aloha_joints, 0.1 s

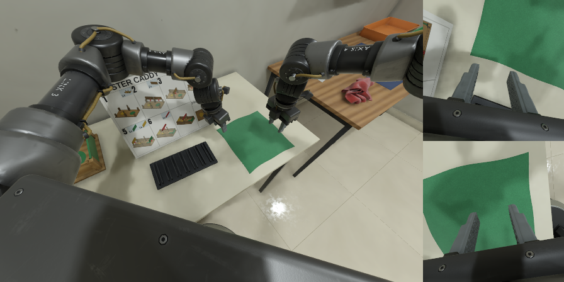R joints 105 7 -122 82 -67 12 30, 596 -130 106, 10 -10 -99, -71 -70 0, 44. L joints 92 22 -102 100 -65 -8 -48, 554 95 82, 19 -20 -96, -59 -81 5, 43. Torso joints 759. Head 15 55. Camera 120 19 594, 56 15 -82, 26 -97 0
[1.613, 0.377, -1.782, 1.749, -1.128, -0.146, -0.843, 0.39, 1.834, 0.122, -2.123, 1.432, -1.167, 0.209, 0.520, 0.40, 0.759, 0.258, 0.958]

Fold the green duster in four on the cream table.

[1.586, 0.315, -1.791, 1.754, -1.124, -0.195, -0.831, 0.39, 1.782, 0.089, -2.165, 1.282, -1.135, 0.234, 0.426, 0.40, 0.758, 0.258, 0.958]
